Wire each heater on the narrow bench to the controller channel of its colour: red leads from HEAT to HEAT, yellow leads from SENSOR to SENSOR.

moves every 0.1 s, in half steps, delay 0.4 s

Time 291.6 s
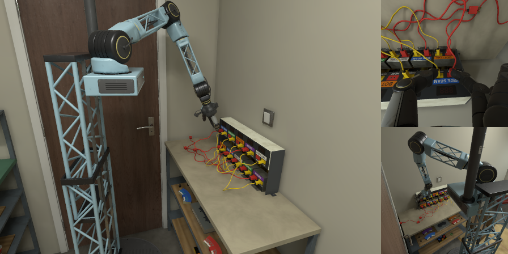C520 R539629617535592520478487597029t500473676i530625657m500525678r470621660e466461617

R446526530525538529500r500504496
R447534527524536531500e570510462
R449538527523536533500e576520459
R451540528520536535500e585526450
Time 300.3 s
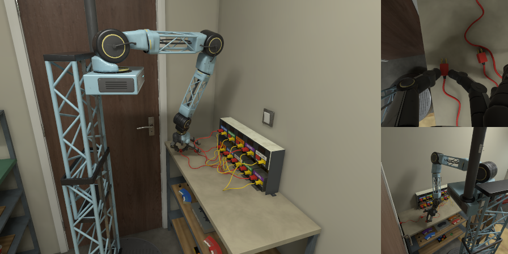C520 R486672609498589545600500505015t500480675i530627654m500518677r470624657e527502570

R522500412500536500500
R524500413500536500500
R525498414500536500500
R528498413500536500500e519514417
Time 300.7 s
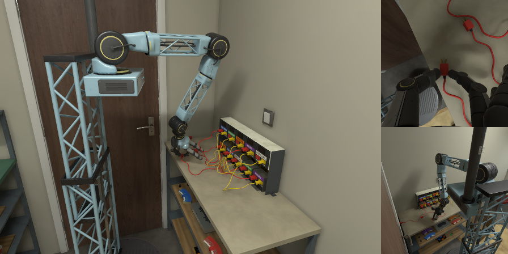C520 R490671589510589544598500479015t500480675i530627654m500518677r470624657e533506555

R530498414500536500500e515510420
R531498417500534500500e513506421
R532498418500534500500
R537498418500536500500
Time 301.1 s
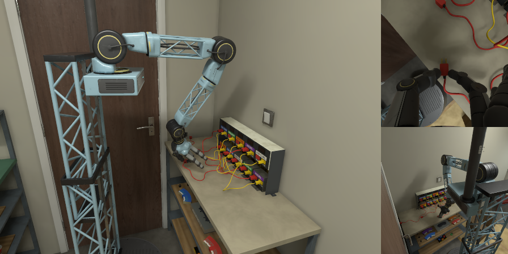C520 R496671570521589540588500453015t500480675i530627654m500518677r470624657e539509537

R539496419500536500500
R539496419498534499500
R540496420498534499500e500492428
R541496422500536500500e497484433
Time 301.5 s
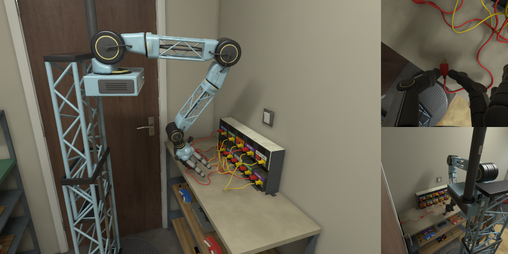C520 R502671554529589534575501434015t500480675i530627654m500518677r470624657e541510524

R544494421500536500500
R544494421498534499500
R546492422498534499500
R548488426498526499500
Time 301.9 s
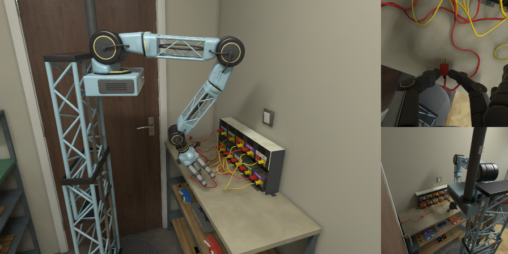C520 R513670534538589524552500415015t500480675i530627654m500518677r470624657e541507502

R552480432500516500500e489454453
R547458462500508500500
R543434496
R545418513
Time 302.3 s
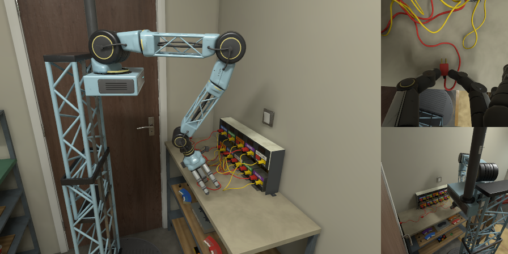C520 R523668517543589513529500404015t500480675i530627654m500518677r470624657e539501488

R552414514
R562414515
R576418520e476396533
R590430527e478412538
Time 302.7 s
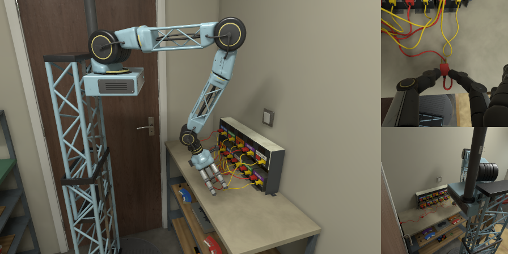C520 R533657510544589511524500403015t500480675i530627654m500518677r470624657e536484486

R598448529e482436538
R592474526
R580496524
R562508519
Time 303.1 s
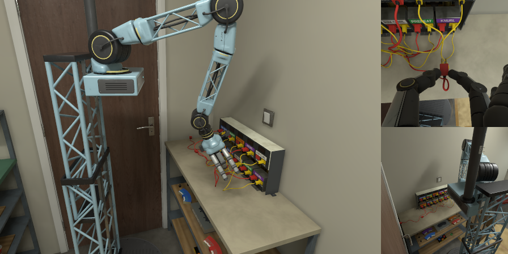C520 R545641513544589511524500403015t500480675i530627654m500518677r470624657e533467490

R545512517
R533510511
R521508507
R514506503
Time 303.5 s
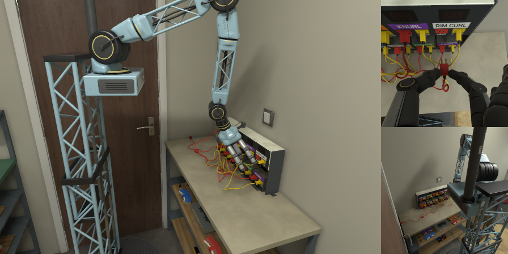C520 R566635520544589511524500403015t500480675i530627654m500518677r470624657e531459498

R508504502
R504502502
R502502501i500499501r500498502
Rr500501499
